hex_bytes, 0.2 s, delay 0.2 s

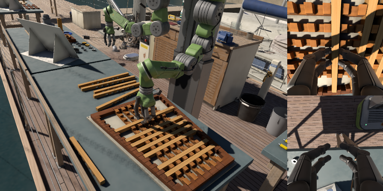R -242 547 1665, 0 100 0, 58 0 -81, 23, tips 18 -19 146, 18 19 146, -18 19 146, -18 -19 146. L 46 600 765, 2 100 -2, 59 -3 -81, 11, tips 18 13 146, 18 -14 146, -18 -14 146, -18 13 146. Base. Camera 633, 4 52 85, 100 -7 0

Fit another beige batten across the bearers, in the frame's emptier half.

800800800800800800D208008008008008008008008008008008008008017F780B800800800FF17FF88D86680073B8AB80073E8AC8008C08AA800800800
